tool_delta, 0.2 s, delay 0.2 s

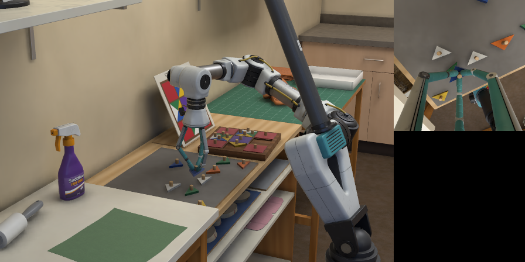R -4 747 1854, -1 100 0, 100 1 9, 7, tips 0 -9 198, 8 5 198, -9 5 198. Base. Camera 1590, 0 32 95, 100 0 0

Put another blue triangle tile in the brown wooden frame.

R604564499499500493493t500511496i485492494m516491493 B500500500
